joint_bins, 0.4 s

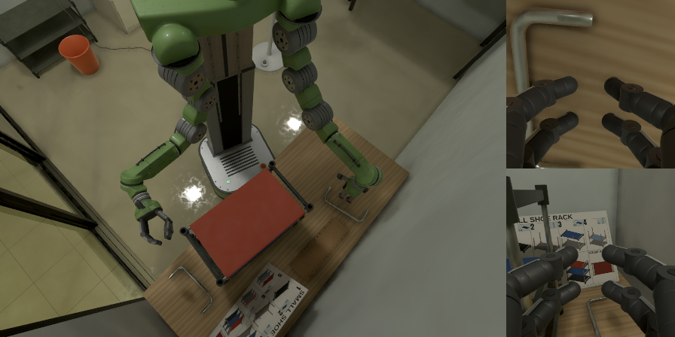R joints 67 -15 31 85 113 -88 37, 468 -485 278, 99 12 -1, 12 -99 0, 20, tips 18 -18 147, 18 18 147, -18 18 147, -18 -18 147. L joints 12 25 17 51 37 -113 -31, 587 301 44, -1 0 -100, -55 84 0, 22, tips 19 19 146, 18 -19 147, -18 -19 147, -18 19 147. Torso joints 711. Base. Camera 697 -278 1303, -30 18 -94, 44 90 3

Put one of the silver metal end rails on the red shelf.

129 127 128 129 129 126 129 41 128 128 128 128 128 128 128 128 128 128 128 128 128 125 130 131 129 126 129 46 128 128 128 128 128 128 128 128 128 128 128 128 128 167 117 116
